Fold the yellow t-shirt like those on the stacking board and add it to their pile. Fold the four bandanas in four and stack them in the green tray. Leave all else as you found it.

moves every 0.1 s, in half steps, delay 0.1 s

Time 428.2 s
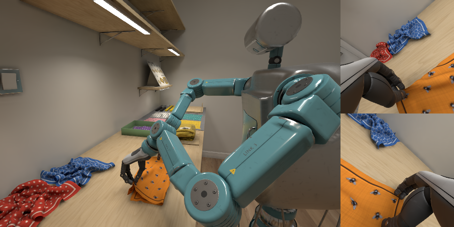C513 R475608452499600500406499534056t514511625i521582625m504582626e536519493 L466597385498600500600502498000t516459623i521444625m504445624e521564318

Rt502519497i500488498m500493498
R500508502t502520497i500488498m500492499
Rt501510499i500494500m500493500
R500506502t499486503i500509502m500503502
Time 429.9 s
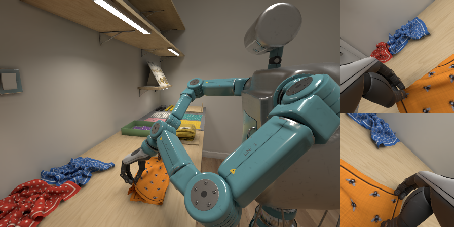C513 R475608452499600500406499534059t514507624i521581626m504581625e536520493 L466597385498600500600502498000t516459623i521444625m504445624e521564318

Rt502524498i500486498m500492499
Rt502523497i500488498m500492498
R500508502t502516498i500491499m500492499
Rt501505500i500496500m500494500
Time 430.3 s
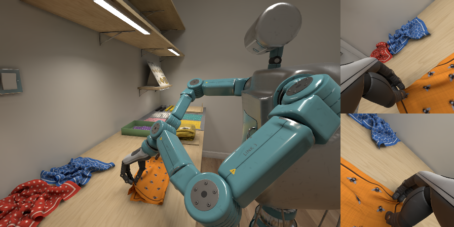C513 R475608452500600500406500534027t516527622i521566623m504572624e536520493 L466597385498600500600502498000t516459623i521444625m504445624e521564318

Rt500499501i500500501m500497501
Rt499494501i500506501m500503501
Rt499489502i500511501m500507501
Rt499488502i500511501m500508501
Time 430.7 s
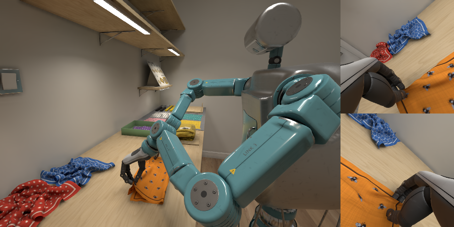C513 R475608452499600500406499534024t516529622i521567624m504569624e535520493 L466597385498600500600502498000t516459623i521444625m504445624e521564318

Rt499487502i500509501m500507501
Rt500488502m500505501
Rt500489501i500501500
R503510503t500493501
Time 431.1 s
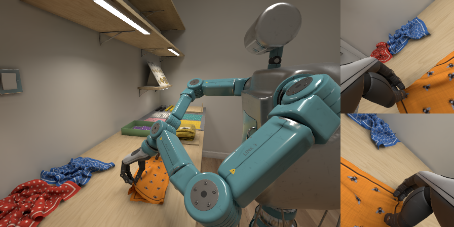C513 R475608452499600500406499534043t515520624i521577625m504577625e535520493 L466597385498600500600502498000t516459623i521444625m504445624e521564318

Rt500502500i500499500m500499500
Rt501509499i500496499m500497499
Rt501515498i500492499m500495499
R501510502t501519496i500490498m500494498
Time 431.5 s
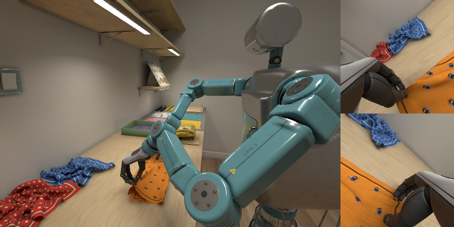C513 R475608452499600500406500534040t515521624i521574625m504576625e536520493 L466597385498600500600502498000t516459623i521444625m504445624e521564318

Rt502523494i500487497m500493498
Rt501515496i500491498m500494499
Ri500494499m500495500
R502506500t500500501i500499501
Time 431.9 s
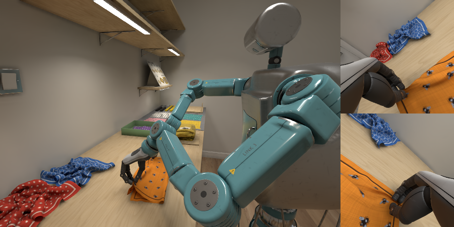C513 R475609452499600500406499534007t517543619i521561622m504568623e536520493 L466597385498600500600502498000t516459623i521444625m504445624e521564318

R502508500t499495503i500502502
Rt499493503i500503502m500500502
R502510500t499493503i500504502
hold
Rt499494502i500504501
R502510500t499491502i500505501
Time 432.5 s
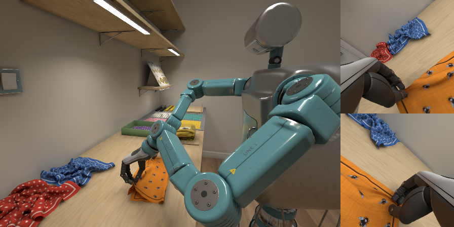C513 R475609452498600500406498534010t516539622i521562624m504566624e536520493 L466597385498600500600502498000t516459623i521444625m504445624e521564318

Rt499488502i500506501m500502501
Rt499488502
Rt500488502i501504501m500502501
Rt500491502i501504501m500502501
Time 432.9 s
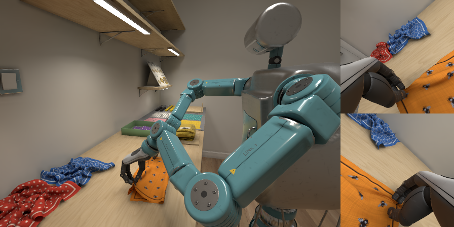C513 R475608452498600500406499534017t515534622i521565624m504566624e536520493 L466597385498600500600502498000t516459623i521444625m504445624e521564318

R504510501t500496502i500502501
Rt501504500i500497500m500499500
Rt501510498i500493498m500497499
Rt501513497i500491498m500495499
Rt502517494i499489496m500494498
